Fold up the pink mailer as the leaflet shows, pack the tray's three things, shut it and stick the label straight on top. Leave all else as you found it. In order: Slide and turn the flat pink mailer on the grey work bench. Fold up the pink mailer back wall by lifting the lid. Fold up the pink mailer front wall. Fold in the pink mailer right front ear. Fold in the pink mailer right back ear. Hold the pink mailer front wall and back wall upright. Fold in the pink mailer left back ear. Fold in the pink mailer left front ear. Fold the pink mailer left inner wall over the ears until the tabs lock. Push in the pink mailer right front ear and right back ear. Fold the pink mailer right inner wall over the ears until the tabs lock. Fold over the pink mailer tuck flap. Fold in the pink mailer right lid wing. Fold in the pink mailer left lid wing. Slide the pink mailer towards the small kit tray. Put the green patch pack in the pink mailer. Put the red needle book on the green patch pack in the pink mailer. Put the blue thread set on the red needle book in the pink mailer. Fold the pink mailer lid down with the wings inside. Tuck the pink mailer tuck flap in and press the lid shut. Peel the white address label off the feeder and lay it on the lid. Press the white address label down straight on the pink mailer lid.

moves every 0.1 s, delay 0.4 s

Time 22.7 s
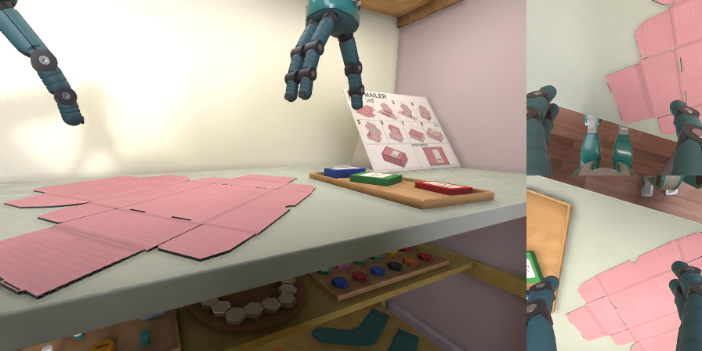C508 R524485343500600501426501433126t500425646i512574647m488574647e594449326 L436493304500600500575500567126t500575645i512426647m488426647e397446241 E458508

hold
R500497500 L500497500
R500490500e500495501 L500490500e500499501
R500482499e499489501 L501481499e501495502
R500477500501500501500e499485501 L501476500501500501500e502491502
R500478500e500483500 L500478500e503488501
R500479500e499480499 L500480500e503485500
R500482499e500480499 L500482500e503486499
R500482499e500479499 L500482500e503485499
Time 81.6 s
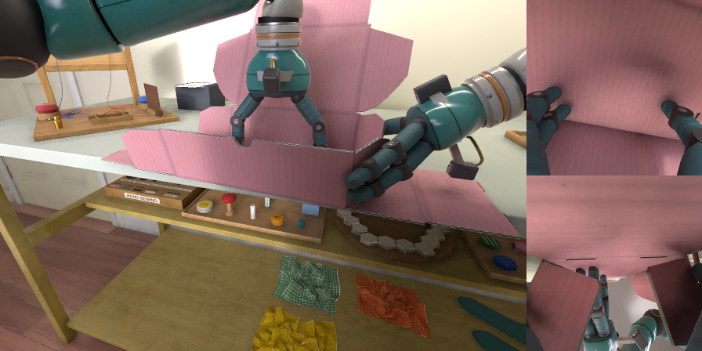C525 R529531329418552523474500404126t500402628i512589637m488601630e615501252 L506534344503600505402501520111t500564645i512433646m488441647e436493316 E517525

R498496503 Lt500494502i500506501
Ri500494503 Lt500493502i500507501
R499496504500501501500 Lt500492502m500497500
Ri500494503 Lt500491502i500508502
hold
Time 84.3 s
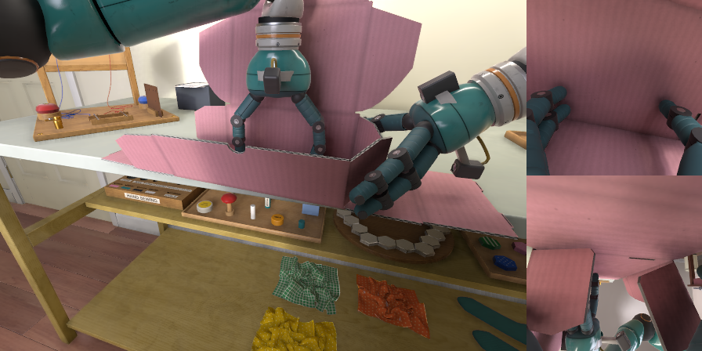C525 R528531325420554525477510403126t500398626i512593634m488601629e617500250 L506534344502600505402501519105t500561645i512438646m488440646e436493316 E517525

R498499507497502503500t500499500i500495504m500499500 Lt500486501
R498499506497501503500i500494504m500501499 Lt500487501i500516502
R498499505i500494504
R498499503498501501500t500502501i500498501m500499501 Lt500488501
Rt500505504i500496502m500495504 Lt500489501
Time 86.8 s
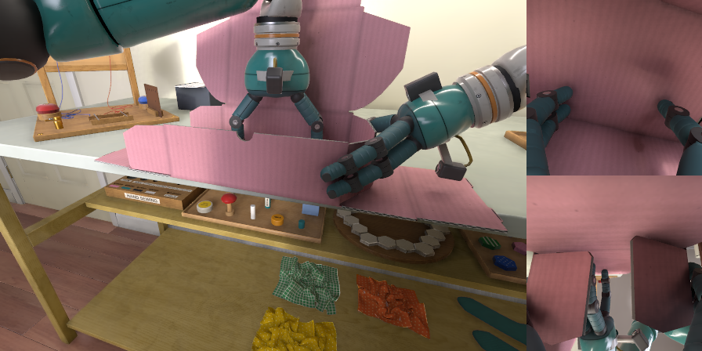C525 R525530329417550525472501404126t500405631i512583641m488588638e614502252 L505534344503600505401502512101t500560646i512445647m488440646e436494316 E517525

Rm500496502 Li500500501
Ri500487505 Lt500497501i500499501
Rt500504503 L498503498t500498501i500498501
R499501504m500496502 L497489498499502501500t500495500i500502500m500503500
Ri500488505 L493478500501507500500t500489499i500510499m500511500e491482505
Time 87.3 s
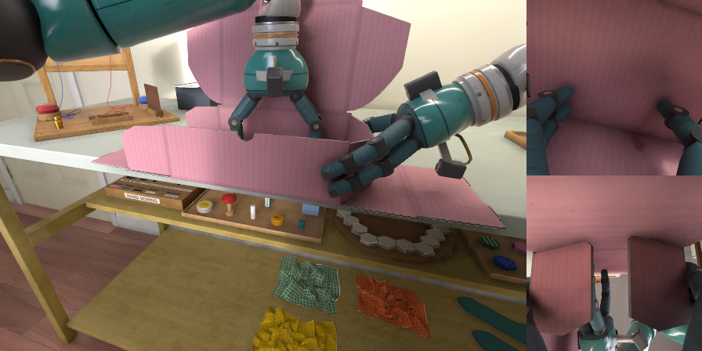C525 R525530329417550525472501404126t500409634i512581642m488583640e614502252 L505534344503600506401502510100t500560646i512445647m488440646e435494316 E517525

L487474500502512499500t500490499i500508499m500513500e481475505
R500502500 L483476498502516499500t500492499i500510499m500513500e475474503
Rm500498501 L482478499502518498500t500495500i500511500m500512500e474476501
R500502500 L482479500502518497500t500496500i500510500m500505500e475482498
Rm500497501 L481480500501518497500t500495500m500507500
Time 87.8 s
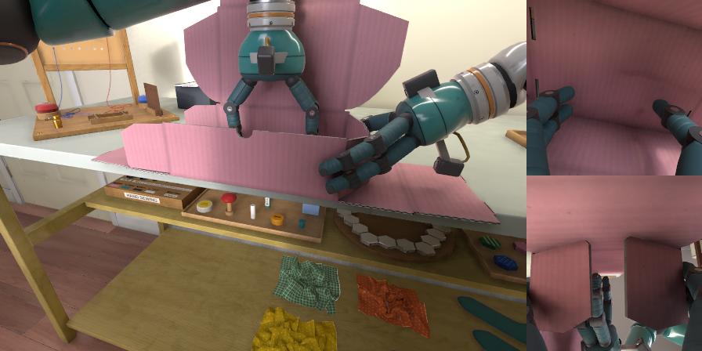C525 R525529330417550524473501404126t500408634i512578644m488580641e613502252 L503527343503600506402502517088t500552646i512449647m488446646e433490317 E517525

L481483501501518496500t500493500i500511500m500512500
L481487503502518495500t500492500i500505500m500512500
R500502500t500511507i500485506m500493504 L481490505502517493500t500488500i500505500m500505500
L481492506501516492500t500495500i500504500m500504500
L481493506500516491500t500495500
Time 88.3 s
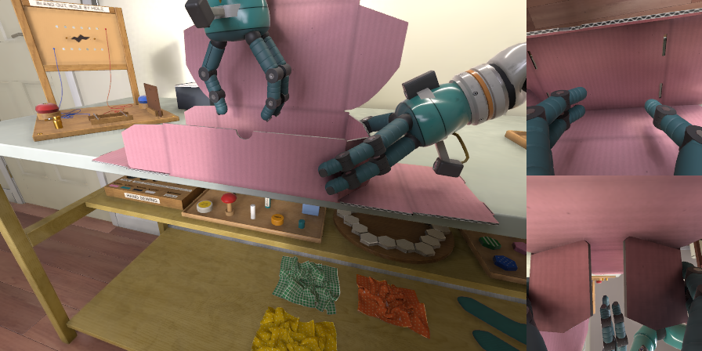C525 R525530330417550524473501404126t500408633i512578644m488579642e613502253 L493516343510599508413505549067t500544645i512461647m488459646e420479317 E517525

L481494507501516491500t500499500i500502500
Rm500492504 L481494507501516491500t500494499i500505499m500505499
L481494507501516491500t500499500i500501500m500501500
L481494507501516491500t500494499i500505499m500505499
L481495507501517491500t500501500i500499500m500499500
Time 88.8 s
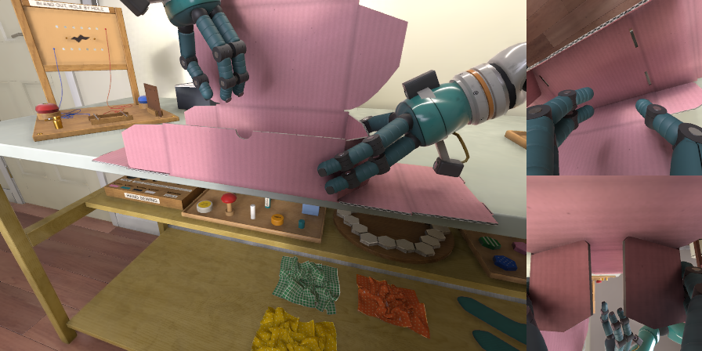C525 R525530330417550524473501404126t500408634i512577645m488578643e613502253 L482510345529596504438515577047t500533645i512469647m488469647e402477309 E517525

L481496508501516490500
L481498508501516490500t500502501
L480503509502515490500m500498501
L479508512503514489500
L478513514503513487500
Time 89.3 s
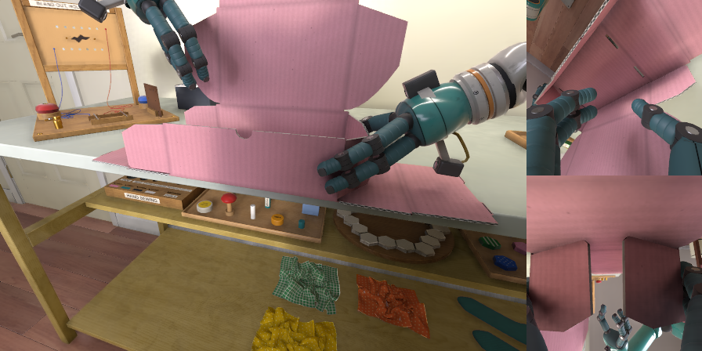C525 R525529330416550524473501404126t500408634i512577645m488578644e613502253 L472506349544590496464522591041t500529645i512472646m488472646e395477304 E517525

L478516514503513486500
L478517514504513487500
L479517514504512487500
L482519517504512487500
L487521519505511487500
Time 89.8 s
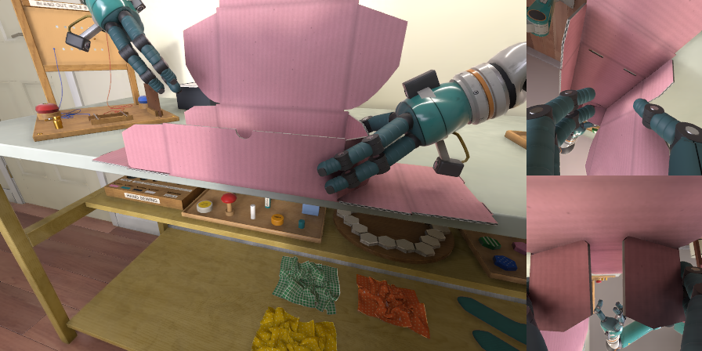C525 R525529330417550524473501404126t500408634i512577645m488578644e613502253 L461510354560578486495522598044t500531646i512470646m488470647e390481300 E517525

L495523521505510487500
L501525522506508488500
L510523517505506491500
L517518510504505493500
L522511501503503496500
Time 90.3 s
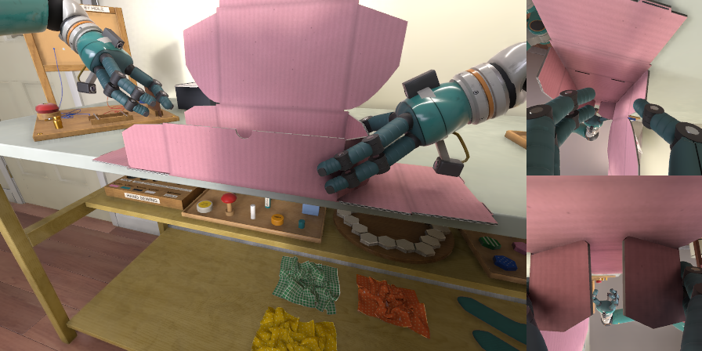C525 R525529330417550524473501404126t500408634i512577645m488578644e613502253 L452521365576561475523510597044t500531646i512470646m488470647e400490305 E517525

L524505491
L519502483
L511501477
L505500473
L503500471500500499500
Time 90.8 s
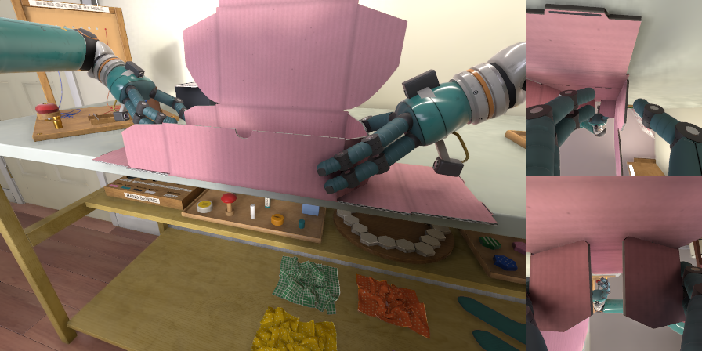C525 R525529330417550524473501404126t500408634i512577645m488578644e613502253 L462528368580553473532500595044t500531646i512470646m488470647e410494309 E517525

L505500472
L507500474e484510482
L510500476
L512500478t500496499
Rm500489504 L510500485t500494499
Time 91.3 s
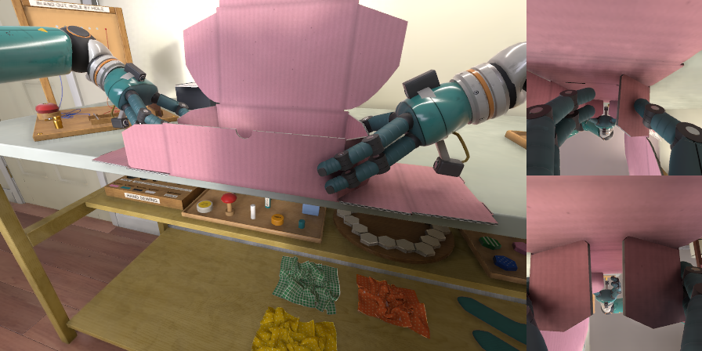C525 R525530329416550523473501404126t500408634i512577645m488578643e613502253 L466529353580553474531500595046t500533646i512470646m488470647e396500297 E517525

Lt500497499i500496500m500497500
L490501500t500503499i500492500m500492499
L470501504t500506500m500492500
L459501504500501500500t500506500m500493500
Rm500492504 L458501500500502500500m500495500
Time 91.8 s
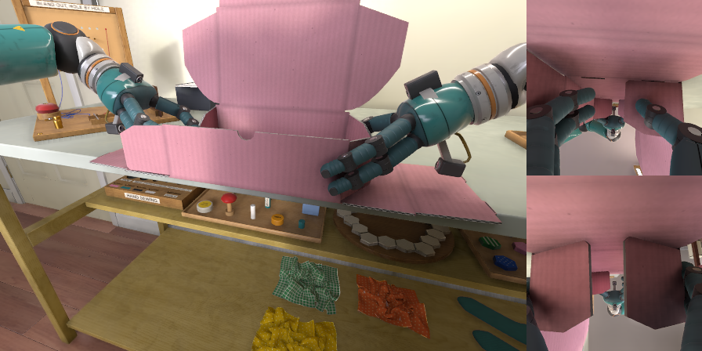C525 R525530329416550523474501403126t500408634i512578644m488578643e613502253 L470528344581553474530500595046t500532645i512470646m488469647e392503292 E517525

L460500490500504500500
L462500480500506500500
L467500471500507500500
L473500467500507500500m500499500
L481500466500506500500m500501500
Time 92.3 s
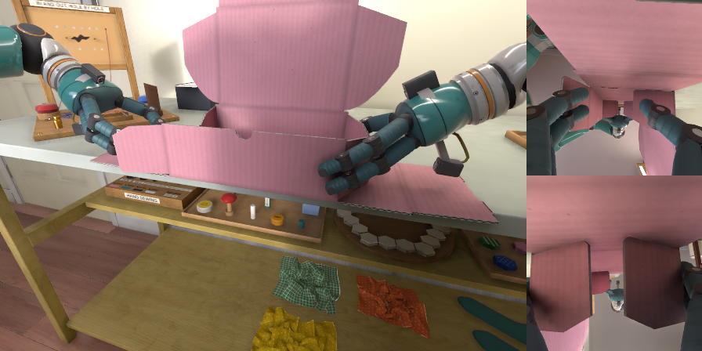C525 R525530330416550523473501404126t500408634i512578645m488578643e613502253 L452529344580553472533500594059t500538645i512463646m488462647e387500289 E517525

L490500467500505500500m500502500e484497477
L503500472
L514500479499499500500
L522500488499496500500
L527501496500493500500
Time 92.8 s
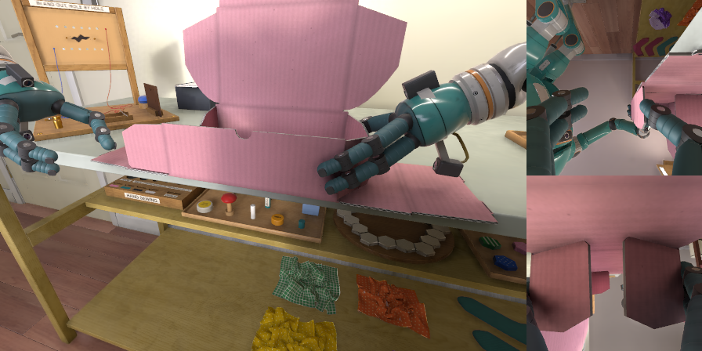C525 R525530330416550524473501404126t500408634i512577645m488579643e613502253 L437528327576553464543499590060t500539645i512463646m488460646e376495277 E517525

L527501505500492500500
L524500513500493499500
L521500518500493500500
L520500519500494500500
L520500518500496500500
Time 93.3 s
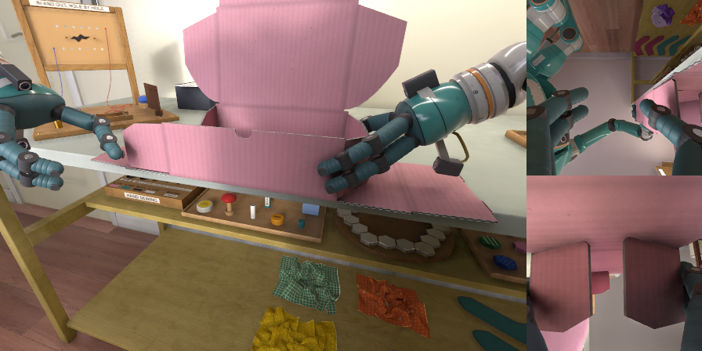C525 R525529330416550524473501404126t500408634i512577645m488579643e613502253 L447528319578553468538500593059t500539645i512463646m488462647e372495270 E517525

L521500516t500502501
L522500513500501500500
Rt500511507i500488504m500492503 L522500511500503500500t500505501
L516501507500503500500
Lt500507501
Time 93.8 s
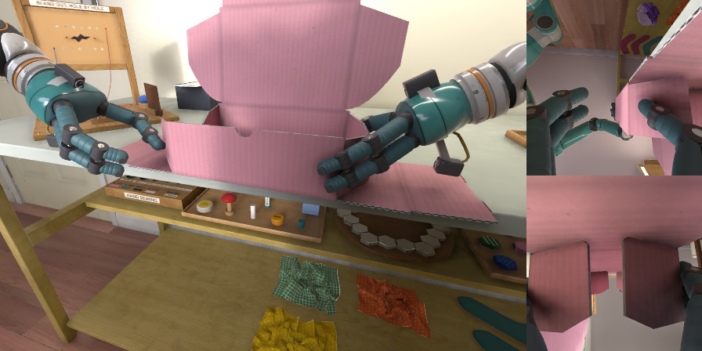C525 R525529330417550525472501404126t500406633i512576645m488578644e613502253 L460528330581553476528500596057t500536645i512463646m488462647e378499277 E517525

L496500500t500508501
L482500503t500506501
L473501505t500501500
L472501505t500498500
L481500504t500497499
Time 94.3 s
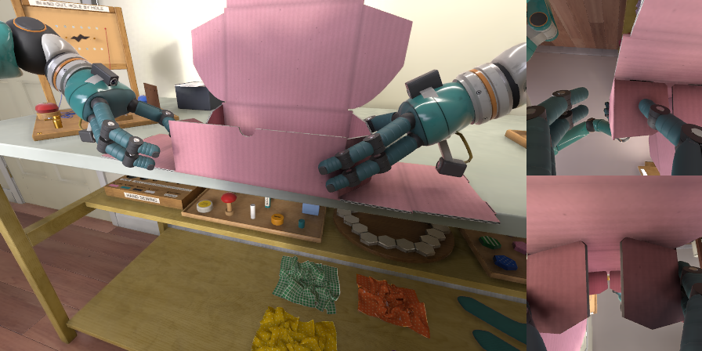C525 R525529330417550525472500404126t500405632i512575646m488576644e614502252 L466528333581553474531500595060t500539646i512463646m488462647e382501283 E517525

hold
L498500500
Lt500499500
Rt500513509i500490504
Lt500503501i500496501m500497501
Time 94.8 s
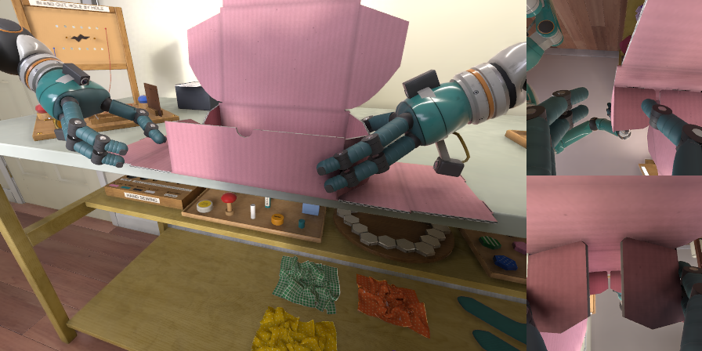C525 R525529330417550524472500404126t500405632i512575646m488576644e613502253 L454528335581553473531500595061t500540645i512463646m488462647e380498281 E517525

Lt500513504i500486503m500487503
Lt500523503i500476502m500479502
Lt500532499i500474500m500470499
Lt500522498i500476498m500479499
Lt500514497m500484497
Lt500507498
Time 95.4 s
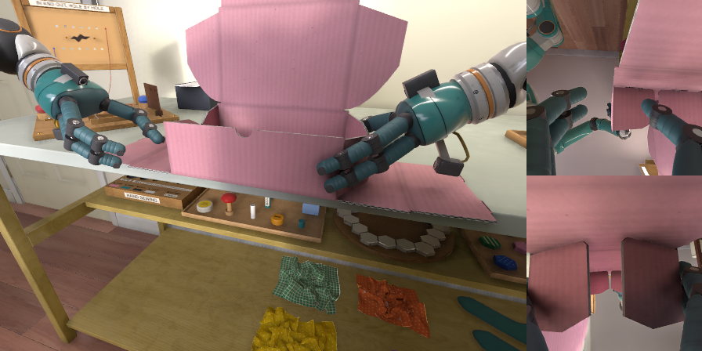C525 R525529330417550524472501404126t500405633i512577645m488577644e613502253 L454528335580553473531500595068t500543647i512458648m488458648e380498281 E517525

Lt500504499i500497499m500496499
Lt500499500i500501500m500501500
R499502499499499500500 L496501498503499498500t500489500i500510500m500510500
R499502498499498500500 L490501494507498495500t500487500i500511500m500512500
R499502497 L486501492509498494500t500490499i500510499m500511499
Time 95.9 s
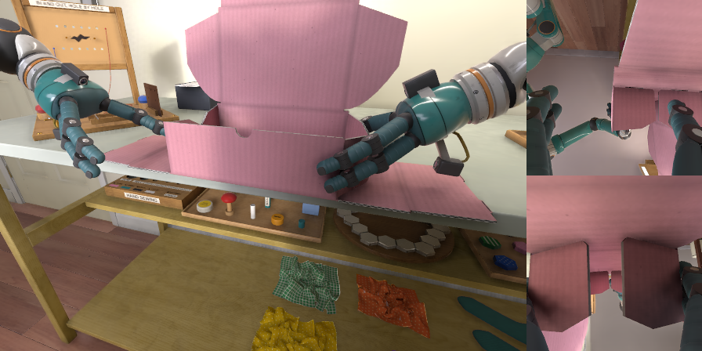C525 R525529330417550524472501404126t500405633i512577645m488577644e613502253 L454528335580553473531500595126t500574646i512427647m488428647e380498281 E517525

R499502497499498500500 L486501492509498494500t500492499i500510499m500510499
R499502497499498500500 L487501492509498494500t500494500i500510500m500511500
R499502498499498500500 L487502491509498494500t500494500i500512500m500512500
R499502497499498500500 L487502491509497495500t500494500i500512500m500512500e494510474
R500502497499498500500 L486502492510496495500t500493500i500510500m500505500
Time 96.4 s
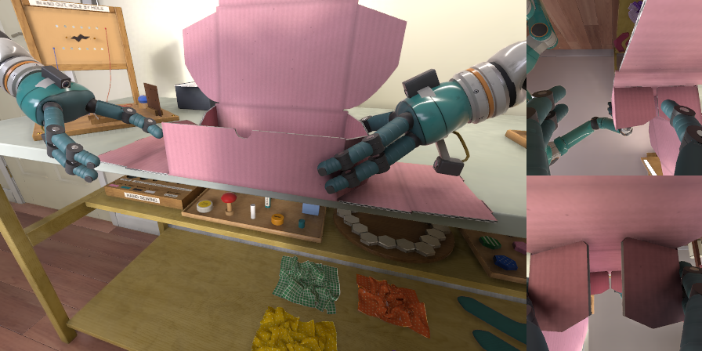C525 R525529329416550523474501403126t500405633i512577645m488577644e613502253 L450528333584551480529490595109t500564646i512438647m488438647e376499275 E517525

L486503493512496495500t500492500i500505500m500505500
L487505492513495496500t500492500i500503500m500502500
R499502499499499501500 L487506493515494497500t500502500i500502500m500503500
L486507493517493498500t500503500i500501500m500501500
Rt500512507i500490503m500492503 L486508493517493498500t500497500
